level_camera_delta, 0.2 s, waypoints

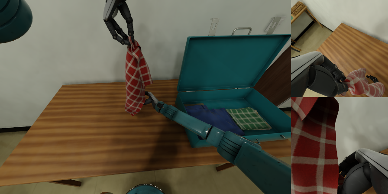R -52 464 437, -98 21 7, 4 -14 99, 28, tips 15 25 124, 21 68 125, 4 68 125. L -60 117 400, 38 92 5, 92 -38 -8, 0, tips 14 -37 125, 22 -50 125, 4 -51 126. Base. Head 0 46. Camera 596, 0 72 70, 100 0 0

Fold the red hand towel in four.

R499501500500500499488t500506500i500492500m500491500 L500500500500501500500t502488496i499508497m500503498 B500500500 E500500
